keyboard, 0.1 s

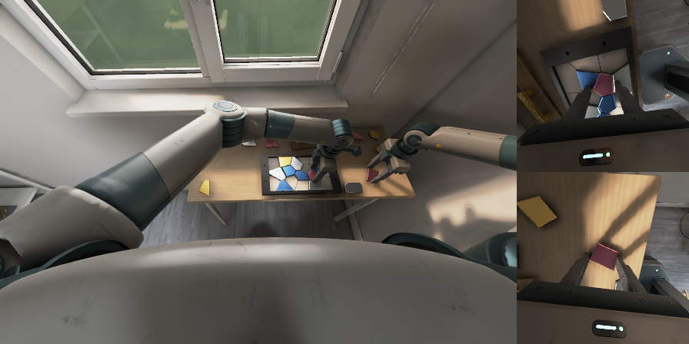R 505 681 352, -1 100 0, -8 0 -100, 64. L 242 664 343, 0 100 0, -7 0 -100, 58. Base. Camera 699, 0 88 47, 100 0 0

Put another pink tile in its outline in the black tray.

R> x39 L> z5
